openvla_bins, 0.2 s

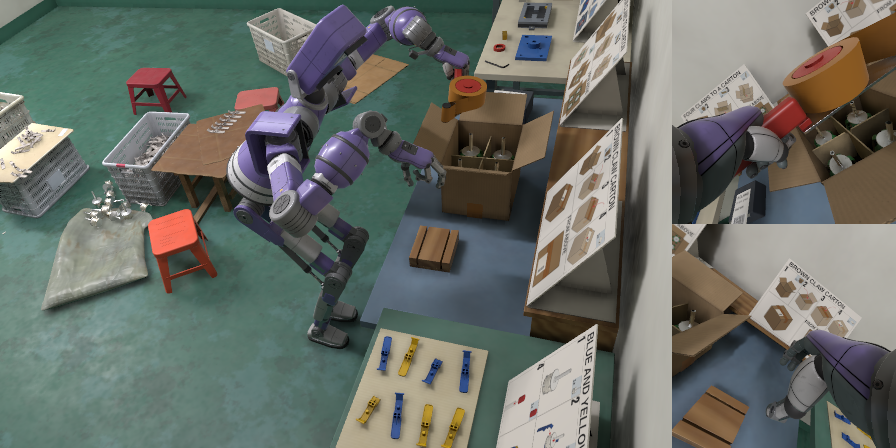R 233 -111 1579, 27 74 62, 91 2 -42, 62, tips 15 9 124, 24 85 125, 6 85 125, -10 41 66. L 391 -433 1893, 28 74 61, -90 -2 44, 0, tips 38 -74 93, 18 -31 98, 5 -31 75, -9 -27 72. Base. Camera 1326, -14 -73 -67

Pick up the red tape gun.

128 128 128 128 128 128 163 128 128 128 128 128 128 128 128 128 128 128 128 128 128 128 128 128 128 0 128 128 128 128 128 128 128 128 128 128 128 128 128 147 128
